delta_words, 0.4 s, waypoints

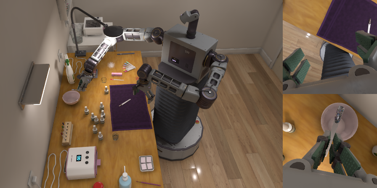R -422 1338 1374, -40 90 -19, -45 -2 89, 10. L 52 1190 1151, 0 100 0, -77 0 63, 112. Camera 2219, 2 71 71, 100 -3 0

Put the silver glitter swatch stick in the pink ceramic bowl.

R left 82 up 3 away 1 tipnear 4 cw 4 tipleft 7 close 4 L right 0 tipaway 0
